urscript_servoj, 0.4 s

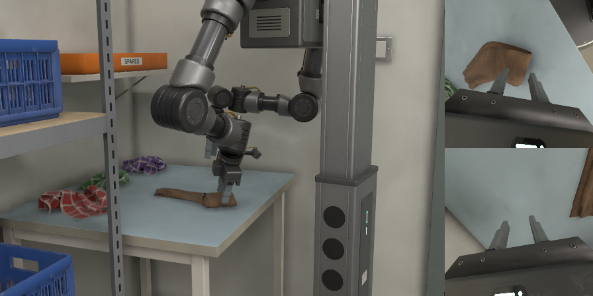R joints 2 -2 -13 100 -38 -93 41, 424 -127 882, 17 3 -98, -16 99 0, 42. L joints 11 37 -98 113 34 -59 112, 215 133 825, 35 -24 -91, -65 64 -42, 42. Torso joints 945. Base. Camera -557 1397 1236, 51 -84 -18, -85 -52 -1
servoj([0.0326, -0.0268, -0.2199, 1.7479, -0.6656, -1.6203, 0.7235]) # right
rq_move(157) # right
servoj([0.1837, 0.6526, -1.7182, 1.9795, 0.5850, -1.0250, 1.9616]) # left
rq_move(157) # left
set_torso([0.945])
set_base([0.000, 0.000, 0.0000])

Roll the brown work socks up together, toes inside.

servoj([0.0310, -0.0265, -0.2203, 1.7506, -0.6658, -1.6209, 0.7239]) # right
servoj([0.1885, 0.6248, -1.6828, 1.8934, 0.4776, -0.9740, 2.0518]) # left
set_base([0.000, 0.000, -0.0001])
